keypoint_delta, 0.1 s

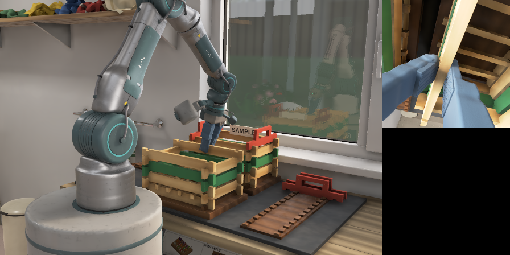R 52 347 1451, -21 97 14, -61 -1 -79, 11. Base. Camera 526, 0 18 98, 100 -1 0

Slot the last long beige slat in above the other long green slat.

R501502500493501492506501509 B500500500
